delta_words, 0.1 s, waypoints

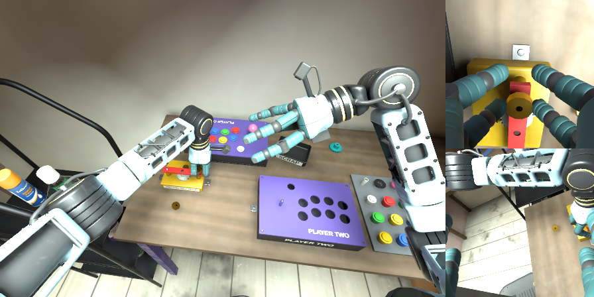R 66 301 283, -89 45 -4, 19 44 88, 112, tips 19 -66 131, 19 66 131, -19 66 131, -19 -66 131. L -69 596 401, 0 100 0, -7 0 -100, 19, tips 19 17 131, 19 -17 131, -19 -19 132, -19 19 131. Base. Head -7 50. Camera 681, 0 77 64, 100 0 0

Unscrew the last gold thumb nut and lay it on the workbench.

R tipaway 0 L left 8 away 17 tipaway 1 ccw 60t500500500i500500500m500508498r500492498 B499500500 E502500
